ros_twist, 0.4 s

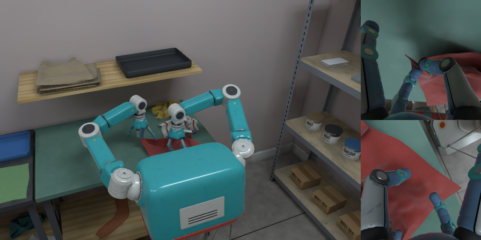R 347 -58 867, 0 0 -100, -27 96 0, 43, tips 0 -28 123, 94 0 111, 0 28 123, -92 0 112. L 498 92 867, 0 -1 -100, 81 -58 1, 0, tips 0 6 120, 75 0 122, 0 -7 120, -85 0 118. Base. Camera -824 368 1858, 78 -30 -55, -35 -94 0

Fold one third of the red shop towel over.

right_twist: {linear: {x: 0.004, y: 0.099, z: -0.005}, angular: {x: 0.00, y: 0.01, z: -0.08}}
right_gripper: {position: 0.043}
right_thumb: {thumb_x: 0.000, thumb_y: 0.000, thumb_z: 0.000}
right_index: {index_x: 0.000, index_y: 0.000, index_z: 0.000}
right_middle: {middle_x: 0.000, middle_y: 0.000, middle_z: 0.000}
right_ring: {ring_x: 0.000, ring_y: 0.000, ring_z: 0.000}
left_twist: {linear: {x: 0.059, y: 0.030, z: -0.007}, angular: {x: 0.00, y: -0.01, z: 0.23}}
left_gripper: {position: 0.000}
left_thumb: {thumb_x: 0.000, thumb_y: 0.000, thumb_z: 0.000}
left_index: {index_x: 0.000, index_y: 0.000, index_z: 0.000}
left_middle: {middle_x: 0.000, middle_y: 0.000, middle_z: 0.000}
left_ring: {ring_x: 0.000, ring_y: 0.000, ring_z: 0.000}
cmd_vel: {linear: {x: 0.000, y: 0.000}, angular: {z: 0.000}}
